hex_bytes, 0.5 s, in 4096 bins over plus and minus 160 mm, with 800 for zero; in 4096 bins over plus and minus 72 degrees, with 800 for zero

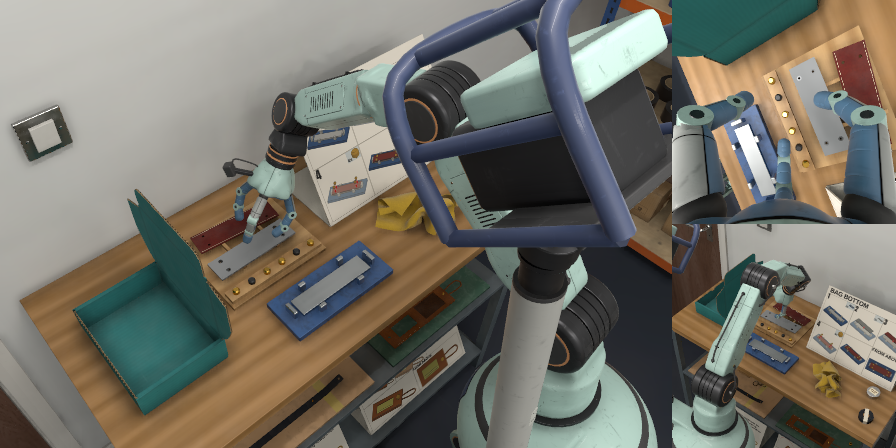R -158 955 835, -36 87 -34, 18 42 89, 76, tips 0 -46 147, 40 23 147, -40 23 147. Base. Camera 1095, 0 75 66, 100 0 0

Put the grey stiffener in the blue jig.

9309C38C88D28FEBDE76A800800800800800800800800800800800800
